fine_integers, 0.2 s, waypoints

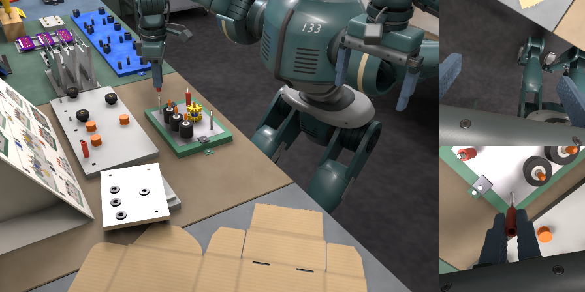R 376 -221 122, 0 0 -100, 71 70 0, 12. L 308 319 284, 0 0 -100, 0 -100 0, 110. Base. Camera 970 606 657, -57 -57 -60, -71 70 0
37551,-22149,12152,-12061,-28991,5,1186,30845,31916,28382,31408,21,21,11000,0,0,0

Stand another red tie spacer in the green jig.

37619,-22162,8917,-12060,-28991,9,0,30855,31917,28347,31407,20,21,11000,21,4,-2
